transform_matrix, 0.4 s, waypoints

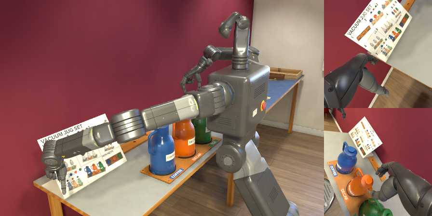R 320 -177 404, 0 0 -100, 87 50 0, 52, tips 14 13 124, 24 80 125, 6 80 125, -10 40 66, -21 39 59. L 485 572 164, 0 0 -100, -86 51 0, 92, tips 15 6 125, 23 -101 125, 6 -100 125, -10 -41 66, -21 -39 59. Base. Camera -410 1107 811, 56 -76 -33, -81 -58 -2
right matrix: -0.501 0.866 0.001 0.320 0.866 0.501 0.001 -0.177 0.000 0.001 -1.000 0.404; gripper: 0.052; thumb: 0.014 0.013 0.124; index: 0.024 0.080 0.125; middle: 0.006 0.080 0.125; ring: -0.010 0.040 0.066; little: -0.021 0.039 0.059
left matrix: -0.505 -0.863 -0.001 0.485 -0.863 0.505 -0.004 0.572 0.004 -0.001 -1.000 0.164; gripper: 0.092; thumb: 0.015 0.006 0.125; index: 0.023 -0.101 0.125; middle: 0.006 -0.100 0.125; ring: -0.010 -0.041 0.066; little: -0.021 -0.039 0.059
base: 0.000 0.000 0.000

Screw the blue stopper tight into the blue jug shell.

done
